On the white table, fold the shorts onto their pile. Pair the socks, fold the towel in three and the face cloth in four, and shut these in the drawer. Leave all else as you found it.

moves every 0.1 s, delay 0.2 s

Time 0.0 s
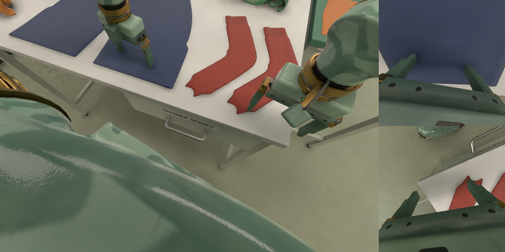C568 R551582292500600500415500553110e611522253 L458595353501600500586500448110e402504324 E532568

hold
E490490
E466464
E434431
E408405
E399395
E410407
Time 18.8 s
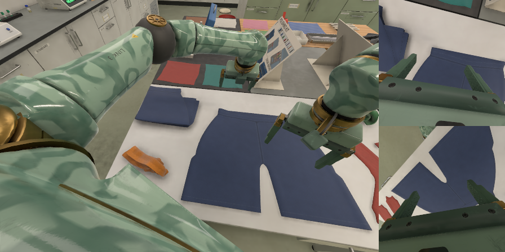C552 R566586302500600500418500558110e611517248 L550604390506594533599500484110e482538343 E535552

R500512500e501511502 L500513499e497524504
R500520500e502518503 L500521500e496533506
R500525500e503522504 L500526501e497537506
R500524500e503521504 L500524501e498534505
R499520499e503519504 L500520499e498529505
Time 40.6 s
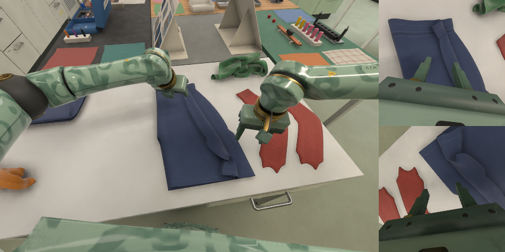C555 R546606317498600500403498523066e611530291 L489607367526586544594487468054e409556309 E505555

R483504508500513499500 L487502480497516503500
R482503509500512499504 L490502481497516503503
R480503510500512500500 L492502482499515502500
R479504511501513500505 L493503482501515501500
R476504513501513500500 L495503481502515500500
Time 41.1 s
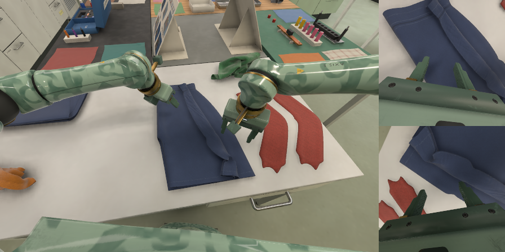C555 R538608321500600500410500543074e603533297 L482608357532589532583490444056e401555305 E505555

R474504515500513500504 L495503481502515499500
R472504516500513500500 L495504482502515500500
R471505516501513500504 L496505482502515500504
R471505517501513501500 L497505482502515500500
R471505517501513501505 L497506483502515500500
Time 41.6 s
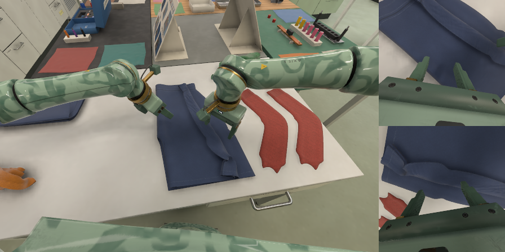C555 R524610329501600499424501564083e589537304 L479610347540588525564493423056e394556300 E505555

R473505515501512500500 L498506484502515500500
R475505514501512500504 L498507485501515499500
R478506513500513500500 L498507487501515499500
R481506511500513500504 L499506489502515500504
R486506508501513501500 L499506492503516500500
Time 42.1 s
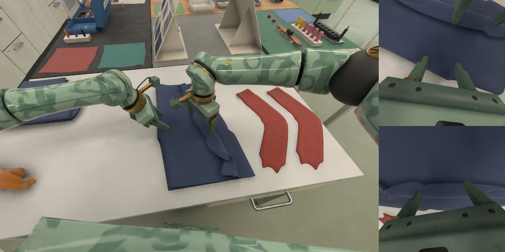C555 R509613338501600500442500581096e572541308 L478613338546587516539496408060e389558295 E505555

R491507505501512501500 L500507494502515500500
R495508503501507500500 L500507497501508500500
R498509501 L500508499
R499510500 L500509499500500500500
R499510500 L500509499
